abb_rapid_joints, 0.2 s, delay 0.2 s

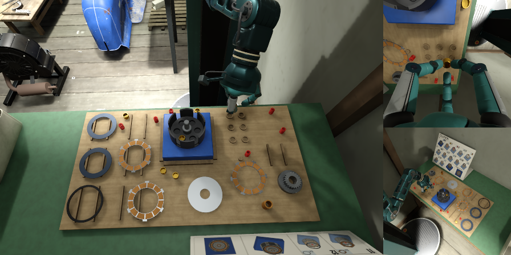R joints -30 -16 123 -24 -79 -132, 318 100 937, -2 9 -100, -95 30 5, 21, tips 0 -18 151, 15 9 151, -19 11 152. Torso joints 831. Base. Camera 679 30 1450, -46 -8 -89, -16 99 -1
MoveAbsJ [-29.8,-15.6,122.7,-24.4,-78.5,-132.1], vmax, fine, tool0;
g_MoveTo 21.5;
Set_thumb [0.0,-18.3,151.3];
Set_index [14.8,8.5,151.2];
Set_middle [-18.9,10.9,152.1];
Set_torso [830.7];
Set_base [0.0,0.0,0.0];

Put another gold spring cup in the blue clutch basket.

MoveAbsJ [-8.8,-8.9,122.9,-13.6,-78.8,-152.7], vmax, fine, tool0;
g_MoveTo 6.6;
Set_thumb [0.0,-15.2,150.7];
Set_index [11.4,6.9,149.6];
Set_middle [-19.0,10.6,152.0];
Set_base [-0.1,0.0,0.0];
